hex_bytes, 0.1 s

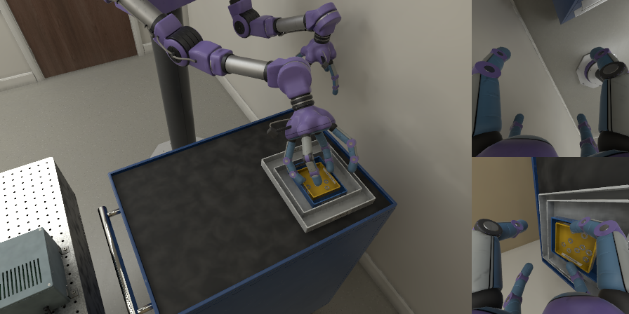R 248 721 561, 31 65 -69, 46 53 71, 120, tips 0 -73 179, 67 -2 179, -1 67 179, -72 0 179. L 331 865 1160, 0 100 0, -68 0 -73, 195, tips 0 110 179, 110 0 179, 0 -110 179, -110 0 179. Camera 1756, 1 76 65, 100 -2 0

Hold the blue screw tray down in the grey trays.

7FD80480480080080066680080080088B7C58147B9880815800800800800800800800800800000800800800800800800800800800800800800
